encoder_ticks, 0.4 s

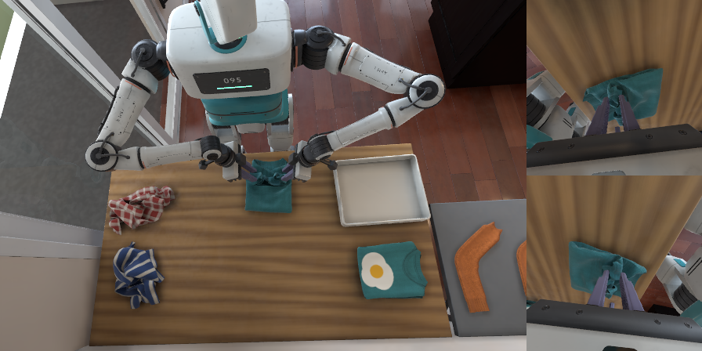R joints 78 31 -106 128 -121 57 12, 302 13 867, 7 40 -91, -100 -2 -8, 26. L joints 91 61 -120 132 -102 46 -29, 308 138 868, 1 -40 -92, 99 -15 8, 24. Torso joints 402. Base. Camera 635 114 1899, -30 -6 -95, 3 100 -7
2939,2396,847,3502,671,2700,2184,26,3087,2746,684,3555,883,2571,1717,24,402,0,0,2048

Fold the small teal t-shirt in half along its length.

2973,2407,871,3475,781,2689,2170,26,3114,2728,716,3506,1022,2607,1675,24,402,0,0,2048
